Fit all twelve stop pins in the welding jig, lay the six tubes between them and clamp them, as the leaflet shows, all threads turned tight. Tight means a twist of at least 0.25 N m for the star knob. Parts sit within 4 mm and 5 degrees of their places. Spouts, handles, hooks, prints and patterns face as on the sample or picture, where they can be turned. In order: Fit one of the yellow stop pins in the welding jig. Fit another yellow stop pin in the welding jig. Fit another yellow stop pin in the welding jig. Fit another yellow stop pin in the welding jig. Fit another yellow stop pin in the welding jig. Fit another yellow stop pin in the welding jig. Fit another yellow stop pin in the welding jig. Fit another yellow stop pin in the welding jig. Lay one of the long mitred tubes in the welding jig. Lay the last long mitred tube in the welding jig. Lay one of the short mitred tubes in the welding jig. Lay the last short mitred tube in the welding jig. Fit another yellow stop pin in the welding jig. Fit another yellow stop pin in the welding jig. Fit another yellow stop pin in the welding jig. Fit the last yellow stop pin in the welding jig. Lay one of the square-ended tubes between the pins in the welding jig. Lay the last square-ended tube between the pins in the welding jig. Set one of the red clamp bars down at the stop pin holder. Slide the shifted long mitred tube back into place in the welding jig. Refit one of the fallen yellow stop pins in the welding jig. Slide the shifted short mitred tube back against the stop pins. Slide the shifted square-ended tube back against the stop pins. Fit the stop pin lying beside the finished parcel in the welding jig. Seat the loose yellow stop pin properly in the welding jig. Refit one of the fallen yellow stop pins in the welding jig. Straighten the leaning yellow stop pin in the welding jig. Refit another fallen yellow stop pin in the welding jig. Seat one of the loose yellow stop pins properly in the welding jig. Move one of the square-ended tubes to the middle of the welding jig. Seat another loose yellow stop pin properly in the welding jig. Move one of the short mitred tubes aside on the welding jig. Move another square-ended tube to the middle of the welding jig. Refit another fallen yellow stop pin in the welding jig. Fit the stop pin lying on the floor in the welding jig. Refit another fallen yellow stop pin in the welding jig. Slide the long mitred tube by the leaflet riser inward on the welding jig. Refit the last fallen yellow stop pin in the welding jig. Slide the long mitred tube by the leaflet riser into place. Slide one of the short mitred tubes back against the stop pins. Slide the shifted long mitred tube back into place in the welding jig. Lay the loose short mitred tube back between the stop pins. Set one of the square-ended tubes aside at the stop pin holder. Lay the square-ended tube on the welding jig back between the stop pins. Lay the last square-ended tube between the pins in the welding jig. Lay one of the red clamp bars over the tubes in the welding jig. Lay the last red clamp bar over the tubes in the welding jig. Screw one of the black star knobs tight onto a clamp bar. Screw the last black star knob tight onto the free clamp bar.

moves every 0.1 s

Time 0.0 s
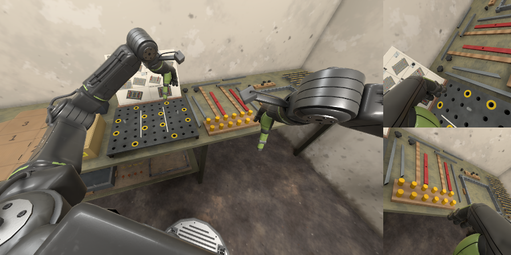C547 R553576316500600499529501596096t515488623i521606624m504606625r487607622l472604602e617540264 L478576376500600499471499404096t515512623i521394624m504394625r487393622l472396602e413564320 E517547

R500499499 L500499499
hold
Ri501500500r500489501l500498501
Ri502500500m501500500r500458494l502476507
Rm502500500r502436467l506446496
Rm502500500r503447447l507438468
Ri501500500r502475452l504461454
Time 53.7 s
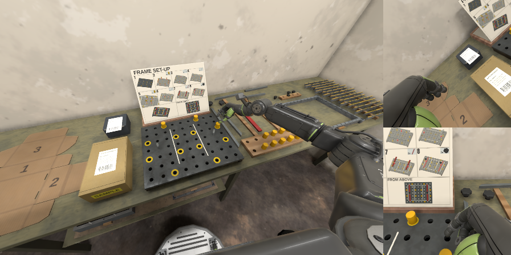C545 R539615384441580497496500600021t514521624i515572625m506543573r490541565l479539559e610572296 L382554281500600499517499401096t515512623i521394624m504394625r487393622l472396602e373544193 E490545

R500489499500500492500r500499501
R500495499500500495500
hold
R500498500
hold
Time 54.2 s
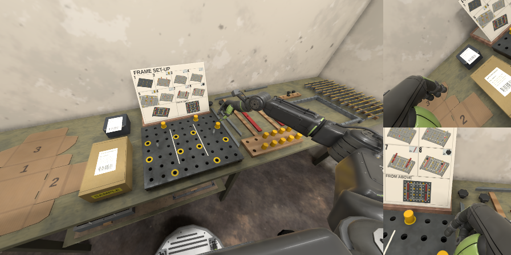C545 R539612384448585497496501600021t514521624i515572625m506543573r490540566l479539559e610569298 L382554281500600499517499401096t515512623i521394624m504394625r487393622l472396602e373544193 E490545

hold
Ri500501501m500500502
Rt500492502i501510502m500501510
Rt500480502i502518502m499514535
Rt501471500i505527499m498544548
Rt501474497i507523497m499558540
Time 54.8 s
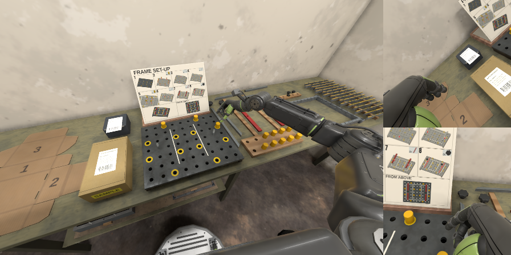C545 R539612384448585497496501600054t515504626i517591627m505555608r490540566l479539559e610569298 L382554281500600499517499401096t515512623i521394624m504394625r487393622l472396602e373544193 E490545

Ri507515497m501545518
Ri504506498m502525502
Rm502511499
hold
hold
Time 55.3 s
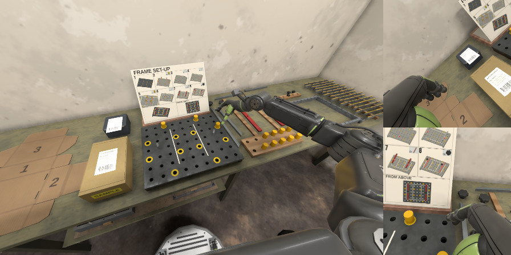C545 R539612384448585497496501600096t515488623i523603625m506605625r490540566l479539559e610569298 L382554281500600499517499401096t515512623i521394624m504394625r487393622l472396602e373544193 E490545

hold
R506500495500502498500t500514501i500492500m500490500
R514500490500504496500t500516501i500490500m500488500
R526500483500506493500t500515501i500490500m500488500
R535500476500508491500t500512500i500491499m500488500
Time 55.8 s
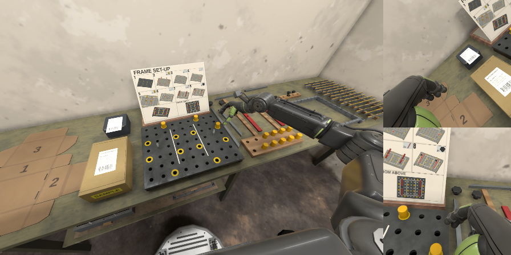C545 R545613380453588499501501600076t515503624i523593626m506595625r490540566l479539559e614568294 L382554281500600499517499401096t515512623i521394624m504394625r487393622l472396602e373544193 E490545

R540501473500510489500t500514500i500489500m500488500
R542501471499511488500t500513500i500489500m500488500
R541502472498511488500t500511500i500488500m500488500
R541502473498511487500t500508500i500489500m500488500
R542502473497511487500t500502500i500498500m500498500r500500499
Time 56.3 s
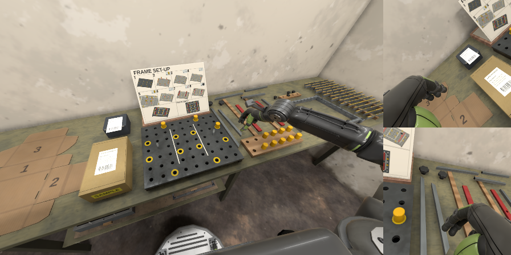C545 R568614366474596505521500598042t515519625i523576625m506577625r490540566l479539559e624562279 L382554281500600499517499401096t515512623i521394624m504394625r487393622l472396602e373544193 E490545

R542502473496511488500t500501500i500496500m500496500r499500500
R542503473496511489500t500502499m500497499
R539505475496511489500t500509498i500493499m500493498r500501498l500501498
R535511478496510490500t500503500i500498500m500499500r500501500l501500500
R528517482496507492500t500507499i500496499m500497499r500501498l500500499
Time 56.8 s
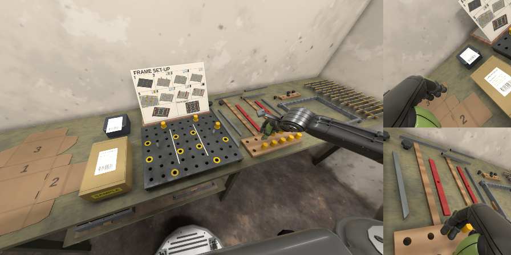C545 R590617352495600502540500592030t515526623i523570625m506571624r490540565l479540558e629557268 L382554281500600499517499401096t515512623i521394624m504394625r487393622l472396602e373544194 E490545

R518519489497504495500t500496501i500502500m500501501r500500501l500500501
R508516495499502498500l500500501
R502509499500501499500
hold
hold
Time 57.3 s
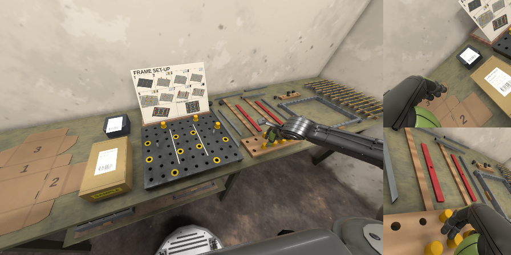C545 R595624349500600500544500590034t515522624i523572625m506571625r490540566l479539560e629557266 L382554281500600499517499401096t515512623i521394624m504394625r487393622l472396602e373544194 E490545

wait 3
R499500501
hold
R500500501
hold
hold
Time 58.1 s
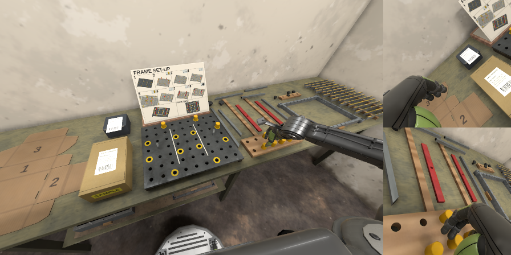C545 R595624349500600500544500590035t515522624i523572625m506571625r490540566l479539560e629557267 L382554281500600499517499401096t515512623i521394624m504394625r487393622l472396602e373544194 E490545

R500506499
R500513499499500500500
R500517500
R500516500
R500510500
